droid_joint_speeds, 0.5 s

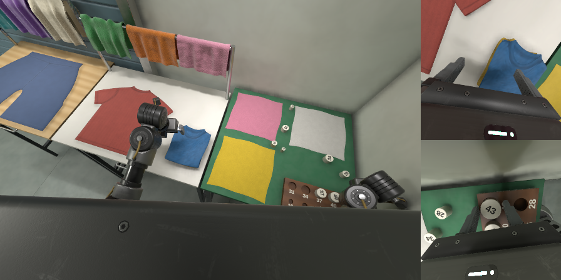R joints -17 18 15 108 55 -99 34, 255 -538 837, -3 -23 -97, -99 15 0, 53. L joints 9 2 -14 106 2 -98 12, 505 195 903, 29 0 -96, 0 -100 0, 110. Torso joints 886. Base. Camera 115 2 1563, 48 2 -88, 4 -100 0

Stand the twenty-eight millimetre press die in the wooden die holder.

[0.00, 0.18, -0.09, 0.10, -0.04, -0.19, 0.19, 0.56, 0.00, 0.00, 0.00, 0.00, 0.00, 0.00, 0.00, 0.00, 0.000, 0.000, 0.000, 0.000]
